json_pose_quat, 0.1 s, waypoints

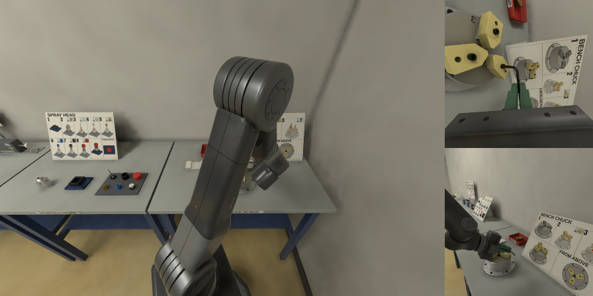R 362 -419 997, 76 -41 -51, 45 -23 86, 4. Base. Camera -90 -37 1543, 72 -32 -62, -40 -92 0
{"arm": {"position": [0.362, -0.419, 0.997], "rotation": [0.429, 0.742, 0.451, 0.250], "gripper": 0.004}, "base": [0.000, 0.000, 0.000]}

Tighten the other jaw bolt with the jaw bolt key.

{"arm": {"position": [0.364, -0.420, 0.997], "rotation": [0.418, 0.725, 0.478, 0.266], "gripper": 0.000}}
